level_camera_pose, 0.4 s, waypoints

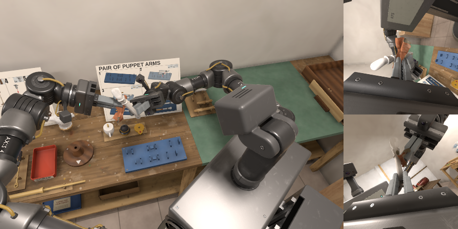R -85 589 455, -32 -48 -82, -90 44 9, 14. L -132 548 446, 94 32 5, -33 94 8, 2. Base. Camera 1047, 4 80 60, 100 -5 0
R479647364468452418410544509014 L467637361594532505467594508002 B500500500

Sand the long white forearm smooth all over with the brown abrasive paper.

R478647364467452418411544510000 L467637362594532505467594508000
